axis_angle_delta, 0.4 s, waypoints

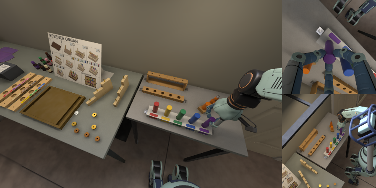R 301 -83 114, -1 -1 -100, -6 100 0, 20, tips 0 -17 145, 15 9 145, -17 9 145. Base. Camera 49 222 594, 58 10 -81, 16 -99 0

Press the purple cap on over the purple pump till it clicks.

position: 0.0 0.0 -0.3; rotation: 1.00 0.07 -0.04 0.4; gripper: 0.6; thumb: 0.0 0.7 -0.3; index: -1.0 -0.6 -0.4; middle: 1.0 -0.5 -0.4
base: 0.0 0.0 0.0
